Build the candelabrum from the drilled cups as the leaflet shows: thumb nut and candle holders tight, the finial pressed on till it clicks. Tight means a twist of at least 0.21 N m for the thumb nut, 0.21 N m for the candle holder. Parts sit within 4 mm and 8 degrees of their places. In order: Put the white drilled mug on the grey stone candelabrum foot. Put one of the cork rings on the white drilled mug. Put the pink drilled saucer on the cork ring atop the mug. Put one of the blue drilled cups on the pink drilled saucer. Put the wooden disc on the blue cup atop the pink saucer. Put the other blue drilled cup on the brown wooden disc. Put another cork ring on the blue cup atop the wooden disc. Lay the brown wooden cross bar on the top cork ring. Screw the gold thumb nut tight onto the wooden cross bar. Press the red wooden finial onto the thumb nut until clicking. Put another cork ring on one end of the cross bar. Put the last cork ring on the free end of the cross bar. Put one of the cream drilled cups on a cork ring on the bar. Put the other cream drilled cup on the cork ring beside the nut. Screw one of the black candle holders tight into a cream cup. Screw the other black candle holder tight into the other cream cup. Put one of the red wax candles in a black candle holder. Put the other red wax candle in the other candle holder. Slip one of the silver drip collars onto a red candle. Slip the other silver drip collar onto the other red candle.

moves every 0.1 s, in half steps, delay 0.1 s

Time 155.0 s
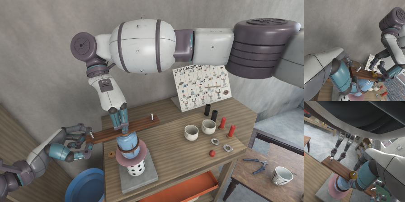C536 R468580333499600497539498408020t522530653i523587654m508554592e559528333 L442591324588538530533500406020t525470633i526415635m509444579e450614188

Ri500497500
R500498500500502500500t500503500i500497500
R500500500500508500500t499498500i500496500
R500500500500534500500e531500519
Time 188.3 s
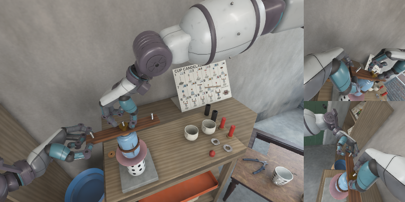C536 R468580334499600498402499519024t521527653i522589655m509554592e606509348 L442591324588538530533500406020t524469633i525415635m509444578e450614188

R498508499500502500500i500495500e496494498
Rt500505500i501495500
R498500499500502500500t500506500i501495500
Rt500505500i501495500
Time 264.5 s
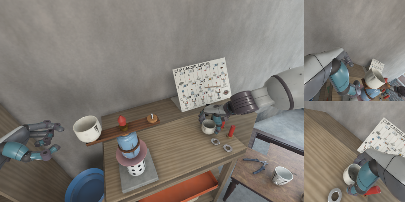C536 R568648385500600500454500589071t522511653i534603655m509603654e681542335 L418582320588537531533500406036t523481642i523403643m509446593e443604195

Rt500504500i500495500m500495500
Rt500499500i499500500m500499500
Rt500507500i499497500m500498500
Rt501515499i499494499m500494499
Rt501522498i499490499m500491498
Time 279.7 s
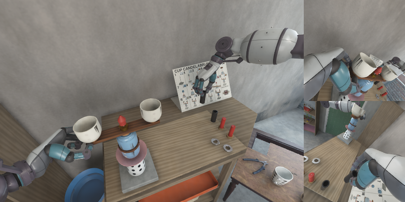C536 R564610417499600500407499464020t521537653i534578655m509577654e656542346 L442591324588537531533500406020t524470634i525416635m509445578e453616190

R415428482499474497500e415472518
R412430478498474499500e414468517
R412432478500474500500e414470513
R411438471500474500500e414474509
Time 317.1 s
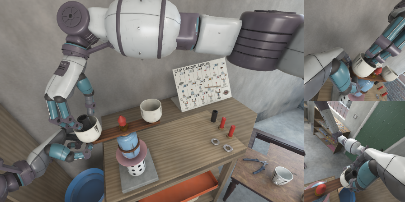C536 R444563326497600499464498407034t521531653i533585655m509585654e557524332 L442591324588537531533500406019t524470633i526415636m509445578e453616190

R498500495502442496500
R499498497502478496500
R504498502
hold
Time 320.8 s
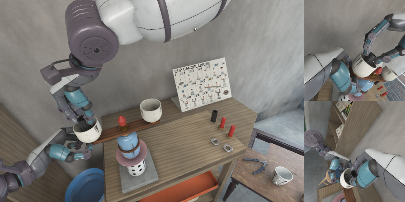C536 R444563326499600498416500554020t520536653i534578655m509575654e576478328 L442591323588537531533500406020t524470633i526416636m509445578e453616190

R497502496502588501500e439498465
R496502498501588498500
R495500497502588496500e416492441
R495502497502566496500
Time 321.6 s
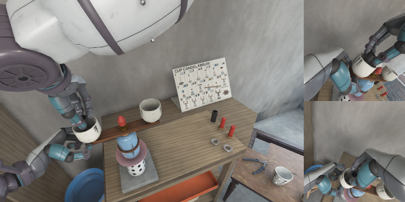C536 R444564325498600499484501599020t520536653i534578655m509574654e558477317 L442591324588537531533500406019t524470633i526415636m509445578e452616190

hold
R495500497t504507499i499496499
R493498496500498500500t501502500i500499500m500499500
Rt500499500i500501500m500501500
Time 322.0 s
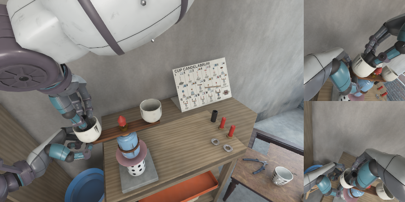C536 R444563325499600499484501599021t520535653i534578655m509575654e558477317 L442591324588537531533500406019t524470633i526415636m509445578e452616190

R493498496500492500500
R495498497500458500500t501499500i500501500m500501500e533498522
R496498498500420500500i500501500m500501500
R500498500501398503500t500497500i500504500m500502499e585520566
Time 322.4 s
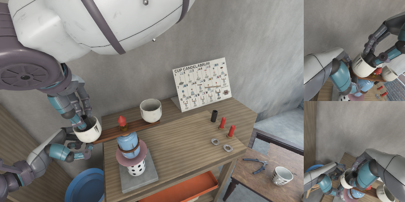C536 R443563325499600499466500594025t520533653i534579655m509578654e564477321 L442591323588537531533500406020t524470634i526415636m509445578e453616190

R502502501501396503500t501495500i500506500m500507499 Lt502490497
R500500500501406503500t501495500m500508500
R497498501498418504500t501498500e556556552
R499500502498424504500t500501500m500502501
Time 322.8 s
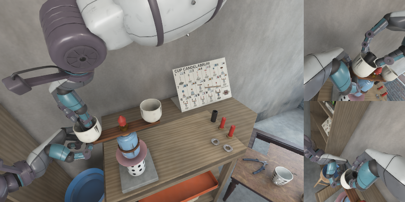C536 R443563325499600500414499551036t521528653i534585655m509585654e578486333 L442591324588537531533500406020t525470633i526415636m509445578e453616190

R501498503499428502500t500502500
R502502501499430502500t500502500m500499500
R499500502497430501500e503600533
R499502502498428499500
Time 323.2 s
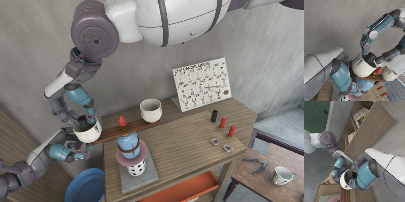C536 R443562325498600500400498503035t521530653i534586655m509586655e582501340 L442591324588537531533500406020t525470634i526415636m509445578e453616190

R499504502498426499500
R499500502500424500500
R500500500500418500500e442566485
R499502497501412498500
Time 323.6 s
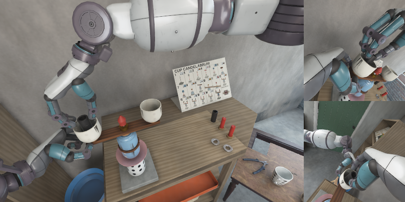C536 R443563325498600500409498458034t521530653i534586655m509585654e578515341 L442591324588537531533500406020t525470634i526416635m509445578e453616190

R498502499501406498500
R499504497502398496500e383522435
R499502497502392496500
R497498496502390496500
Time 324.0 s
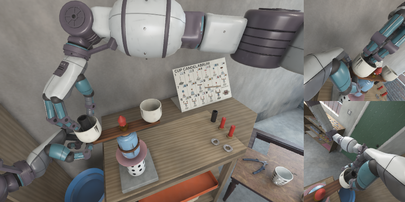C536 R443563326497600499462498408034t521531653i534586655m509585654e554524330 L442591324588537531533500406020t525470634i526416635m509445578e453616190

R498502495500418496500e385484405
R501500494503458495500
hold
R506498501502498496500
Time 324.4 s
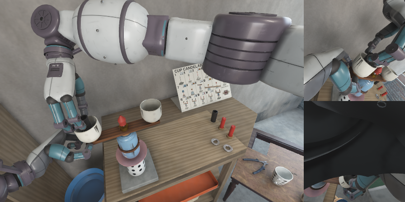C536 R442563325497600499508499400034t521531653i534586655m509585654e540522318 L442591323588537531533500406020t525470634i526416635m509445578e453616190

hold
R498500499t500501500i500498500
Rt500504500i500495500m500496500
R504500502t500505500i500494500m500495500
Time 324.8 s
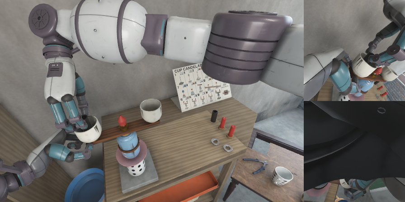C536 R443563325498600499508499400034t521531653i534585655m509585654e540522318 L442591324588537531533500406020t525470634i526416635m509445578e453616190

R505500503500502500500t500505500i500494500m500495500e508490506
Rt500505500i500493500m500495500e509486505
R502500501500502500500t500499500i500498500m500495500
R500500500500502500500t500501500i500497499m500499500
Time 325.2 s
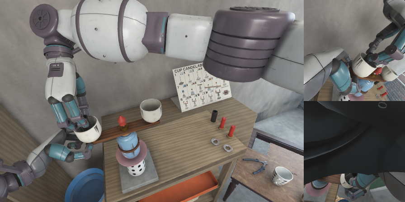C536 R443563325498600499507499400024t521535654i534579655m509580655e540520318 L442591324588537531533500406020t525470634i526415635m509445578e453616190

Rt501505499i499496499m500499499
Rt501508498i499496498
R500500500500502500500t501508498i499494499m500497499
hold
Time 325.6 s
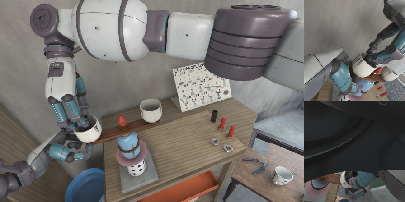C536 R443563325498600499506499400022t521536653i534579655m509580655e541520319 L442591324588537531533500406020t525470634i526415635m509445578e453616190

Ri499494499m500496499
R500500500500502500500
R500500500500520500500
R502502501500550500500
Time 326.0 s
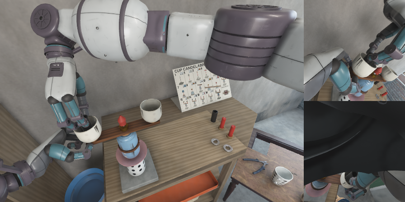C536 R443563325499600499504499400022t521536653i534578655m509579655e543520320 L442591324588537531533500406020t525470634i526415635m509445578e453616190

R504502502499572502500
R503500504498584504500
R501500503496586503500e608496569
R502500501496588503500
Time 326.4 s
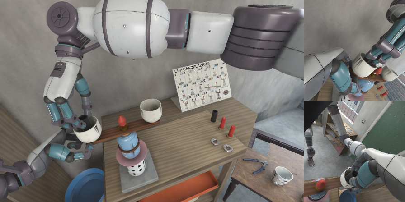C536 R443563325499600500463500407021t521536653i534578655m509578654e557521331 L442591324588537531533500406020t525470634i526415635m509445578e453616190

R502502501498588504500e597468547
R502502501498588504500
R502500501498582504500e571436520
R502502501498578504500
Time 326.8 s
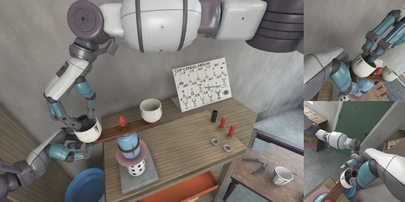C536 R444563325500600500416500446022t521536653i534578655m509578654e575515340 L442591324588537531533500406020t525470633i526415635m509445578e453616190

R502502501498574504500e537414495
R502502501499572502500
R502502501499570502500
R502504501500568500500e493406462
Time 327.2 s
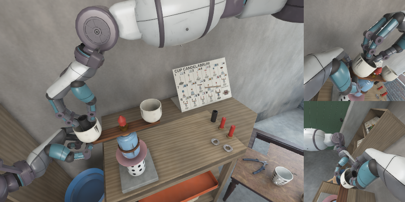C536 R444563325499600498400499496022t521536653i534578655m509578654e582498339 L442591324588537531533500406020t525470633i526415635m509445578e453616190

R502504501500568500500
R502504501501572498500
R502504501501578498500
R501504503503584499500
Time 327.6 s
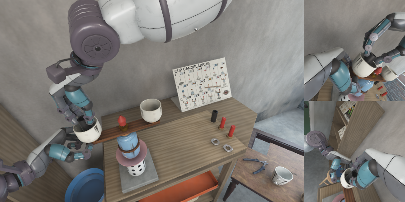C536 R444563325498600498410499544021t521536653i534578655m509578654e579482331 L442591324588537531533500406020t525470634i526415635m509445578e453616190

R501504503503588499500e438490463
R501504503501588498500
R498502504499588497500t504507499m500499499
R499498502502578496500
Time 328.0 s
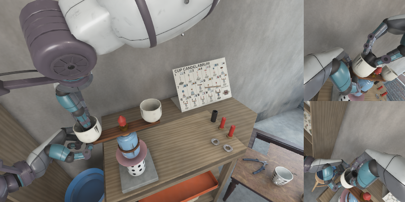C536 R444564325497600497457501590021t519536653i534578655m509578654e565477322 L442591324588537531533500406020t525470634i526415635m509445578e452616190

R498498499504548497500
R498498499
hold
hold
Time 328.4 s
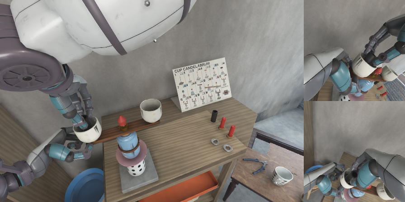C536 R444564325497600499484501599021t518536653i534578655m509577653e559477318 L442591324588537531533500406020t525470633i526415635m509445578e453616190

R497498501t504505499i499497499
R496498500t501501500i500499500
R494496499t500499500i500501500m500501500
R495496497500490500500e504496500
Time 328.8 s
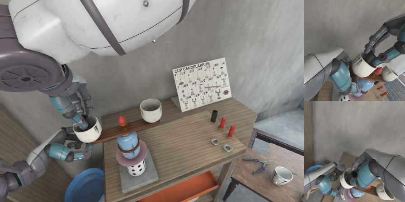C536 R444564325498600499484500599023t518534653i534578655m509577653e559477317 L442591324588537531533500406020t525470633i526415635m509445578e453616190

R496498498501454498500i500502500m500502500e537498524
R500498500501414498500t500499500i500502500e571510554
R504502502500398500500t500497500i500504500m500503500
R504498502499398502500t501495499i500507499m500507500e585542570
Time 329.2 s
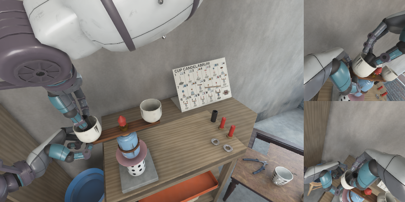C536 R443563325500600500447500585026t518533653i534580655m509580654e569479325 L442591323588537531533500406020t525470634i526415636m509445578e453616190

R501498503499406502500t502497500m500506501
R499500502499418502500t503499500i500503500m500503501e553552549
R498500499498426504500t502501500
R498498499498428504500
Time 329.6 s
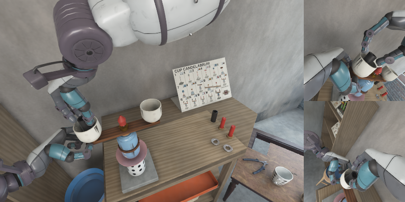C536 R443563325500600500408500538036t520529653i534586655m509586655e580489335 L442591324588537531533500406020t525470634i526415636m509445578e453616190

R499500502499430502500e517602541
R499500502499430502500e504630539
R499502502499434502500e489638528
R501504503497456501500
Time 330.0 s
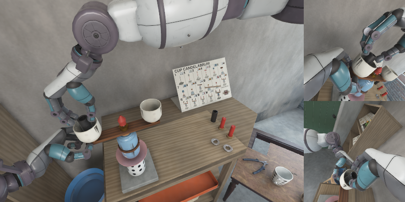C536 R443562325498600500401498490035t521530653i534585655m509585655e581512342 L442591324588537531533500406020t525470634i526416635m509445578e453616190

hold
R501496498500496500500
hold
R500502500t501501500i500496499m500498499
